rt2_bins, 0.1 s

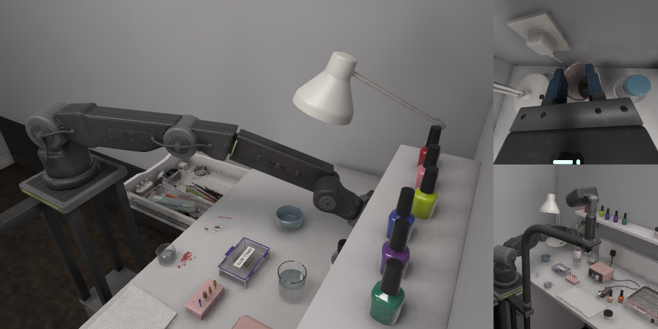R 757 235 126, 83 31 -47, 26 -95 -18, 32. Camera 808 -392 670, -48 69 -54, 84 54 -5

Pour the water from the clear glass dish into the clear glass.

0 126 126 132 130 130 126 167
